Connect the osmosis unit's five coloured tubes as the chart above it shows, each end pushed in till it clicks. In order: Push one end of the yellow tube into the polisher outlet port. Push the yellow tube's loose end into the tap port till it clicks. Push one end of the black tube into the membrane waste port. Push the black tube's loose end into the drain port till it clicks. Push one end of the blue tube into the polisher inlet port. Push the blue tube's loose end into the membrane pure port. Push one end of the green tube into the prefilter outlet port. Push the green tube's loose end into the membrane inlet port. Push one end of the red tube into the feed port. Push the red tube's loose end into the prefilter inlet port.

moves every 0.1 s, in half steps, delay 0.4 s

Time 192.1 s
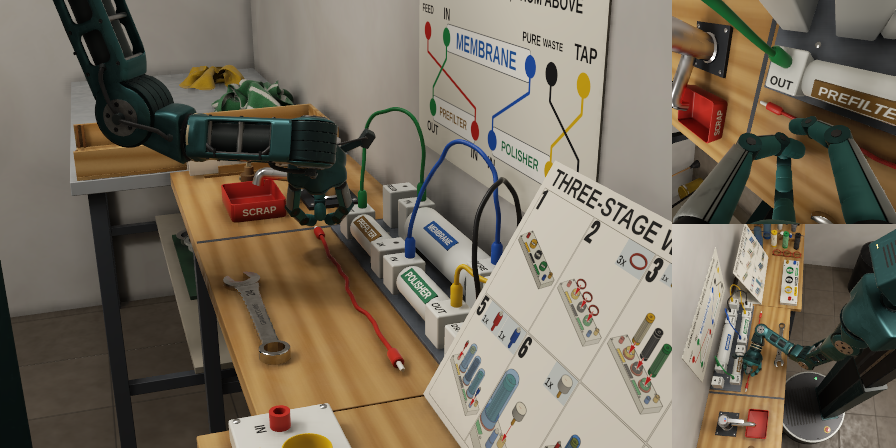C519 R487612589501586551499551414016t500517631i514508652m486508652e424561562

hold
hold
R499516511t500499501
R498530521498500499500
R499536525t500499502
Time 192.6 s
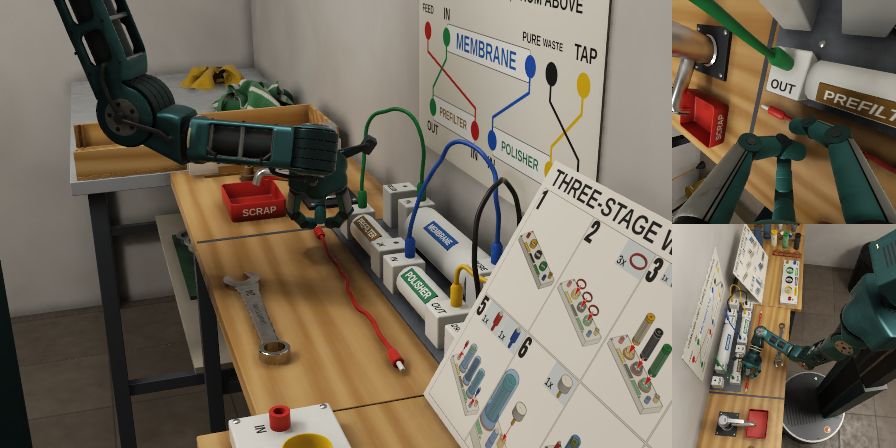C519 R487613590501586552498552414017t500518629i514508652m486508652e424561562

R500534521t500500502
R502526514t500500501
R501516510t500501497
R500508506
R499506502i501500501
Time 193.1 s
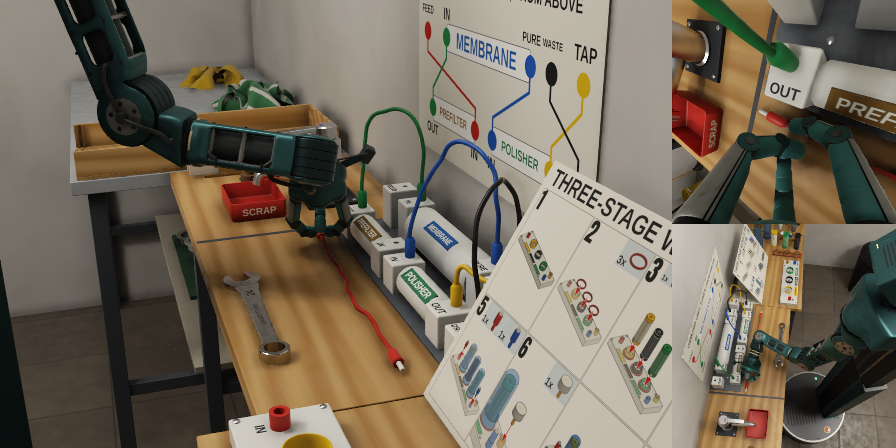C519 R487620595501586551498551414016t500517631i514508652m486508652e424561563

Ri502501502m499501502
Rm498501503
Ri504502503m497502503
Rt500500501i505503503m496503503
Ri493496499m506496499
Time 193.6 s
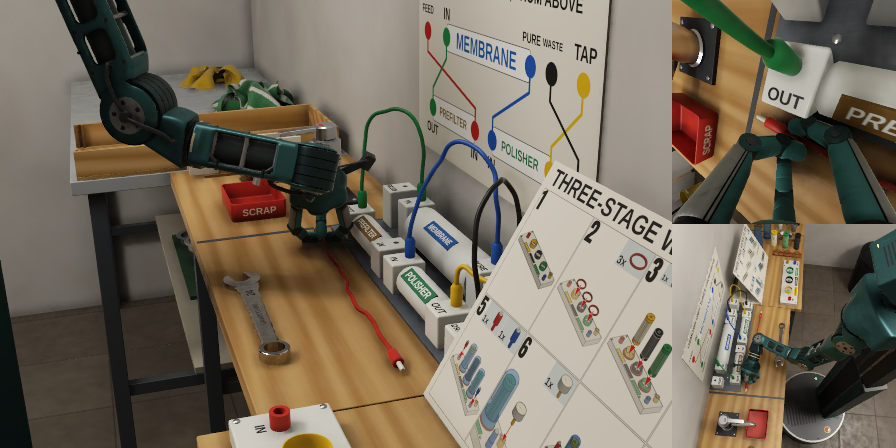C519 R487621596501586551498551414015t500518628i513507652m487507652e425560563

Rt500499502i480488488m519489489
Rt500499502i481489488
Rt500499502i486491490m513492491
Ri484491489m515491489
Rt500501497
Rm516490489
Rt500501497
